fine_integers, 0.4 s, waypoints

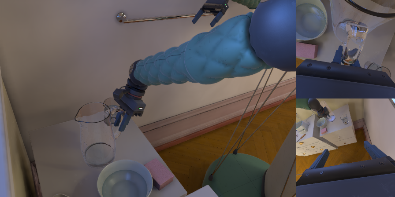R 504 -17 376, 30 69 -66, 83 -52 -18, 110. L 603 572 129, 18 37 -91, 90 -44 0, 21. Camera 285 1101 684, 31 -76 -57, -90 -43 8
50362,-1701,37584,-21958,-11018,-8537,11000,60343,57244,12911,-24398,-15148,-5277,2090

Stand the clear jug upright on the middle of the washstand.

50350,-1718,37607,-21944,-11017,-8557,11000,60306,57479,10795,-24101,-15004,-5696,22
